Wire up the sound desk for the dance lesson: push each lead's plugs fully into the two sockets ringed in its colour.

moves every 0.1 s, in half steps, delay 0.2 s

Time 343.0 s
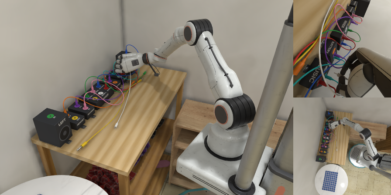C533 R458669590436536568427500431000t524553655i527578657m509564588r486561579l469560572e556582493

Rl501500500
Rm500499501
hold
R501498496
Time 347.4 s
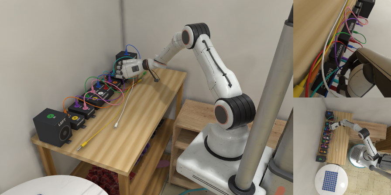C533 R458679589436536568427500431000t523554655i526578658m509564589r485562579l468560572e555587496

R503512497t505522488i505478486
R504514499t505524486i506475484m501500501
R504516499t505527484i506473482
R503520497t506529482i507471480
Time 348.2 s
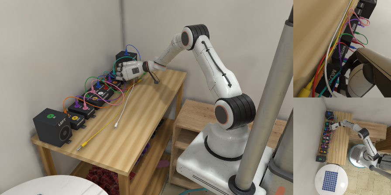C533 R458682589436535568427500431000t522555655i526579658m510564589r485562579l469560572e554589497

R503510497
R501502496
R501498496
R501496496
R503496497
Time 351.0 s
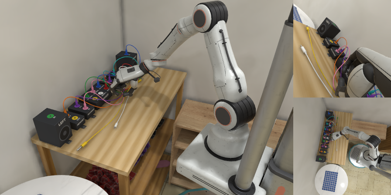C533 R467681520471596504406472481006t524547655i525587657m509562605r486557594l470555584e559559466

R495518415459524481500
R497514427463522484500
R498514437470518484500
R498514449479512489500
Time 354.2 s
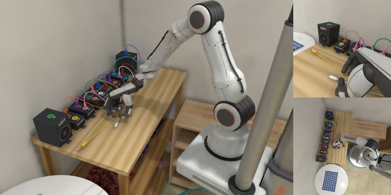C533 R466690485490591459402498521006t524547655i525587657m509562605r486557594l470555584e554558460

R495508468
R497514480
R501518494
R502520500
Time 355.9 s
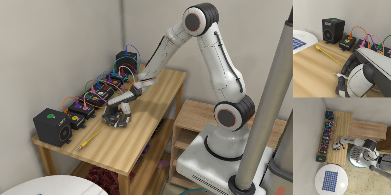C533 R464698478490591459402499520000t525551654i526581657m509562605r486557594l470555584e550560460

Rt501509495i502491494m500500496r500500497l500501497
Rt502516491i503484490m500499495r500500496l501500496
Rt502517492r500500496l501501496
Rt501513494i502488494m500500495r500500496l501501496
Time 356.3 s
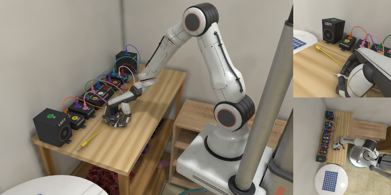C533 R464698478490591459402499520000t525553653i527578655m509562603r486557592l470556583e549560460

Rt500509497i501492497m500500495r500500496
R500496500t501511495i502490495r500501496l500501497
R500476502502498501500t501509496i501492496m500500496r500501496l500501497
R499452506505494505500t501508496m500500496r500501496l500501497
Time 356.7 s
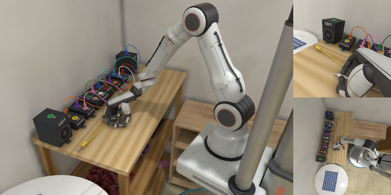C533 R464698478490591459402499520000t525553654i526578656m509561597r486557587l470557578e549560460

R495444522517488510500t501509496m500500496r500501496l500501497
R488450538528482516500m500501496r500501496l500501497
R483458549536474522500t501508496i501493496l500501497
R480464556543472525500t502510495i502491495m500502498r499502498
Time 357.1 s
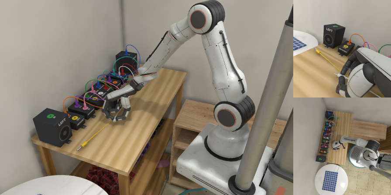C533 R463689482487593466401491514000t524553654i526578656m509561592r486558582l469558574e553557457

R481470558545472524500t502512494i502489494m500502498
R479470558547472526500t502514493i502487493r499502499
R478470556547472526500t502516492i503485492
R478472556549474524500t503518491i504484491
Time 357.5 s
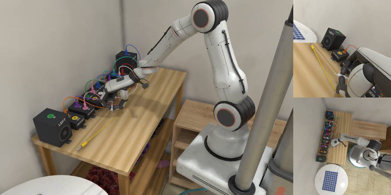C533 R457681496474596494404474487000t525553654i526578656m509564589r486560580l469559572e556556457

R477472559551474523500t503519490i504483490
R475474559550476521500t503520489i504481489
R473476560552478521500
R472480558552478521500
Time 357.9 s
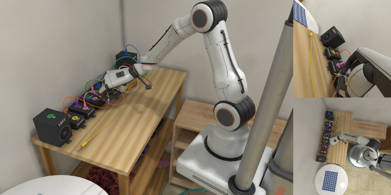C533 R451675510456587521415468457000t525553654i526578656m509564589r486561579l469559572e556557459

R472480558554478520500
R474482555552482519500
R475482551549484517500
R477484544544486514500
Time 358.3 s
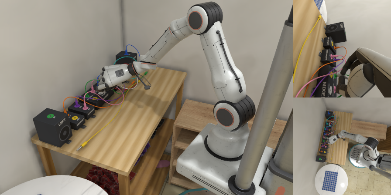C533 R443669526438564545430480432000t525553654i526578656m509564589r486561579l469559572e553561465

R482490537538490514500
R484496530534492513500
R491508523525494509500
R493516516517496504500t502516492i503484491r500501499
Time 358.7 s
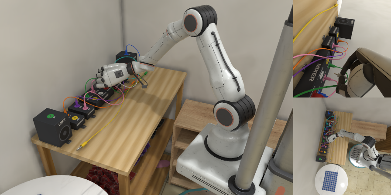C533 R438666534429545554437494423000t525553654i526578656m509564589r486561579l469559572e551564468

R497512507509498502500
R500504500504500501500t501513494i501488493m500500499l500501499
Rt501510496i496491495
hold
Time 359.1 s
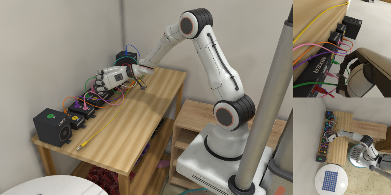C533 R436668537426536557439500420000t525553655i532577657m509564589r486561579l469559572e548567472

Rm500500501l501500501
Ri502490495
hold
hold
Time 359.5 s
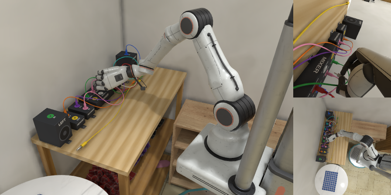C533 R436668537426536557439501421000t524552655i526578657m509564588r486561579l469560572e548567472

hold
hold
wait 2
R502508500
R500520500
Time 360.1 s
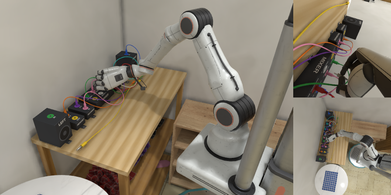C533 R436668537426536557439501421000t524553655i526578657m509564589r486562579l469560572e548567472

R500526498
R500524498
R501520498
R502514500
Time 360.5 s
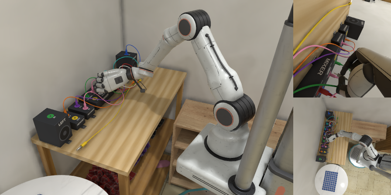C533 R436673537426536557439501421000t524553655i526578657m509564589r486562579l469560572e547569473

R502510500
R502510500
R502506500
R502504500
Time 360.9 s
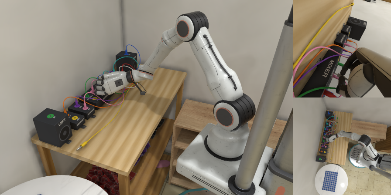C533 R436676537426536557439501421000t524553655i526578657m509564589r486562579l469560572e545571475

R502504500
hold
hold
R501500498
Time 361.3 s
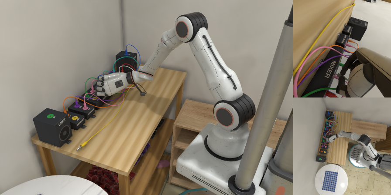C533 R436678537426536557439501421000t524553655i526578657m509564589r486562579l469560572e545572476

hold
hold
Rt502512495i502489494
R502500500t503516492i503485491r500500501l501499501
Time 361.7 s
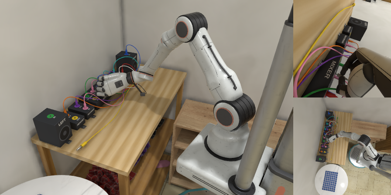C533 R436678537426536557439501421000t524553655i526578657m509564589r486562579l469560572e545572476

R504502499t504522488i504479487m500500501
R507504496t504525486i504476484
R510506498t504527484i503473482r500500499
R506508499t506529483i506472481
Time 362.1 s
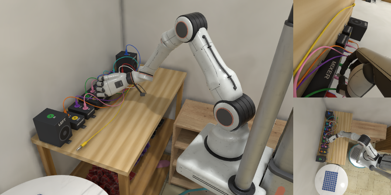C533 R436678537426536557439501421000t523554655i528578658m509564589r486561580l469559572e545572476

R504510499i506472480m500500499
R504512499t506529482
R504514499
R504518499
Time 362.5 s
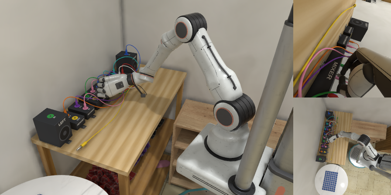C533 R436679537426536557439500421000t523554655i526578658m509564589r486561580l469559572e545573476

R504518499
R504520499
hold
R504520499498500499500
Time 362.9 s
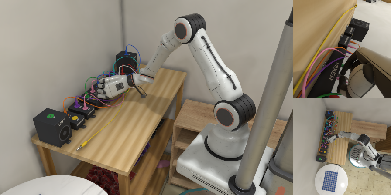C533 R436681537426535557439501421000t522554655i526578658m509564589r486561580l469559572e544574477

hold
hold
R501510498
R501502498
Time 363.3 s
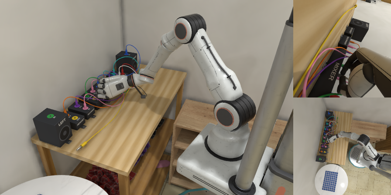C533 R436681537426535557439500421000t522554655i526578658m509564589r486561580l469559572e544574478

R501498498
R501496498
hold
Rt506527484i506473481
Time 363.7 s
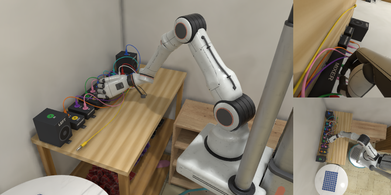C533 R436681537426536557439500421000t522554655i526578658m509564589r486561580l469559572e544573477

Rt505523487i505476485m500501499r499501498l500501499
Rt505519490i504480488m500501497r499501497l500501498
Rt504515492i503484491
Ri503485491m500500499r500501499
Rt503513493i503487492m500499502r500500501l501499501
Rt502505496i501496495m500497509r500499502l501499502
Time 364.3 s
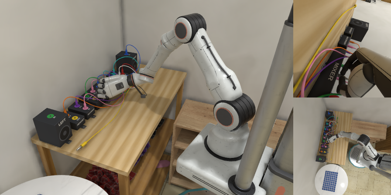C533 R436681537426536557439500421000t523553655i526577658m509565586r485562577l468560570e544573477

R502500500t502495499i500506498m500499511r500498510l501498509
Rt501492500i498510499m500499510r500497510l501497509
R510492489498500500500t501492500i498510500m500500506
R521478477496502499500m500500503
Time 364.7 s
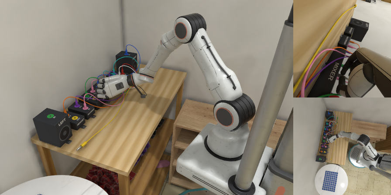C533 R436681537426536557439500421000t524552654i526580656m509563596r486560584l469558576e544573477

R531468458487504497500t500499500i500501500m500500503r500500503l500500502
R534464436472508494500m500500503r500500503l500500502
R534468416456512490500m500500503r500500503l501500502
R531478404446518488500m499500503r500499502l501500502
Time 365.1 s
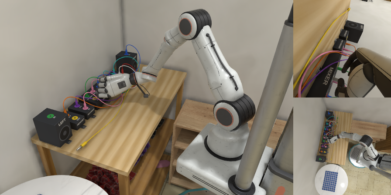C533 R442676528429544555437493423009t524545655i525588656m509562601r486558591l469556582e549565470

R520490403443522485500m499500503r500499502
R508502412443526485500l500499502
R495512419444528482500m500500502
R490518422444528482500r500500501
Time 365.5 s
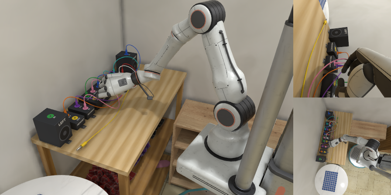C533 R447674509441568544425474439008t524546655i525588657m508562604r486558593l470556583e554558459

R488518423445528484500l501500500
R492514422445530484500
R495514419447532484500
R501516416449534483500
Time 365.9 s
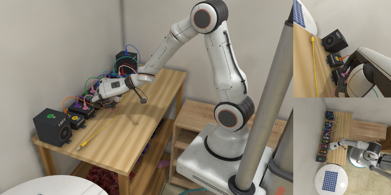C533 R446680491458588522411465470008t524546655i525588657m509562605r486557594l470555585e555555452

R501516416449536485500
R499516416451536485500
R491518418454536486500
R480514425458534487500
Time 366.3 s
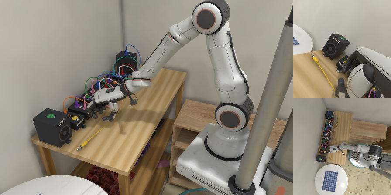C533 R447684472472596494404473508008t524546655i525588657m509562605r486557594l470556584e554553446

R474512432462530486500
R468510442469526489500
R468512452477522491500
R471512462485516495500
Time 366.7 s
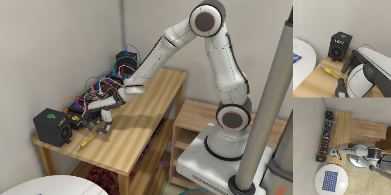C533 R442688455479593471408490537008t524546655i525588657m509562605r486557594l470556584e551554441

R480510476491510498500
R492502492496506499500
R500498500
hold
